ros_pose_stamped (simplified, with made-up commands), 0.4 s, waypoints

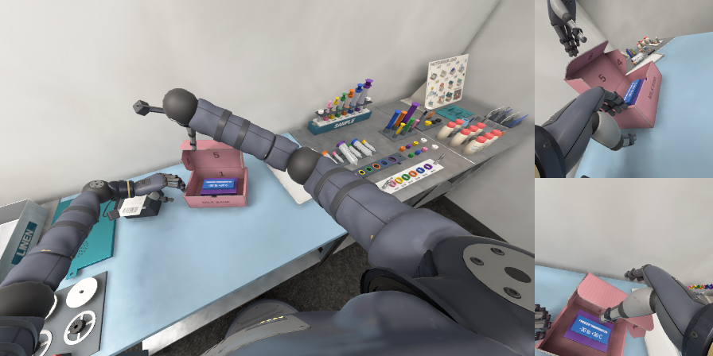R 660 21 1138, 16 6 -98, 94 -32 14, 92, tips 33 3 126, 21 107 124, 4 111 125, -13 117 117, -31 109 99. L 615 176 939, 9 -45 -89, -18 87 -46, 48, tips 15 -15 124, 21 -78 126, 4 -79 125, -12 -79 121, -28 -81 109. Base. Head -19 50. Camera 119 -26 1506, 61 -21 -76, -33 -94 0
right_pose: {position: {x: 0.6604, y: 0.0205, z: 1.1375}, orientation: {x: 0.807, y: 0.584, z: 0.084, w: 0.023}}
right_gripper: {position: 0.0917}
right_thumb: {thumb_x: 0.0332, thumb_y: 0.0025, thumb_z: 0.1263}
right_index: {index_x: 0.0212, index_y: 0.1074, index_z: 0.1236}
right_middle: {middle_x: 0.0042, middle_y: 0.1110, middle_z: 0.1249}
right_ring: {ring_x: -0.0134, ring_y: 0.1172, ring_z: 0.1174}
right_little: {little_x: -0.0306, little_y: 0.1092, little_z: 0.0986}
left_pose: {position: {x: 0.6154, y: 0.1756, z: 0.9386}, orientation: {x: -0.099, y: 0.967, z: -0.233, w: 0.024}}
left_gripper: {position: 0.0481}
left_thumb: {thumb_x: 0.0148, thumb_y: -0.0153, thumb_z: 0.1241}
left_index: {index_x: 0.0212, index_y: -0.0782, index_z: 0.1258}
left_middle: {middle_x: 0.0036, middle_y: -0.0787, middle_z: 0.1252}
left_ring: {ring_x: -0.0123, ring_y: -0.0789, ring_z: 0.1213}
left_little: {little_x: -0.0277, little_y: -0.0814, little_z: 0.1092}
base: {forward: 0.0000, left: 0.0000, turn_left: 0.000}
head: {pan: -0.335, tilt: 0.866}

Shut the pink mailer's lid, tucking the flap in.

right_pose: {position: {x: 0.6777, y: 0.0182, z: 1.1343}, orientation: {x: 0.808, y: 0.585, z: 0.070, w: 0.027}}
right_gripper: {position: 0.0866}
right_thumb: {thumb_x: 0.0148, thumb_y: 0.0011, thumb_z: 0.1239}
right_index: {index_x: 0.0207, index_y: 0.0950, index_z: 0.1255}
right_middle: {middle_x: 0.0042, middle_y: 0.0958, middle_z: 0.1249}
right_ring: {ring_x: -0.0125, ring_y: 0.0964, ring_z: 0.1214}
right_little: {little_x: -0.0281, little_y: 0.0975, little_z: 0.1059}
left_pose: {position: {x: 0.6153, y: 0.1768, z: 0.9238}, orientation: {x: -0.100, y: 0.971, z: -0.215, w: 0.021}}
left_gripper: {position: 0.0330}
left_thumb: {thumb_x: 0.0148, thumb_y: -0.0155, thumb_z: 0.1249}
left_index: {index_x: 0.0203, index_y: -0.0650, index_z: 0.1245}
left_middle: {middle_x: 0.0036, middle_y: -0.0786, middle_z: 0.1252}
left_ring: {ring_x: -0.0124, ring_y: -0.0794, ring_z: 0.1212}
left_little: {little_x: -0.0277, little_y: -0.0808, little_z: 0.1092}
head: {pan: -0.333, tilt: 0.866}
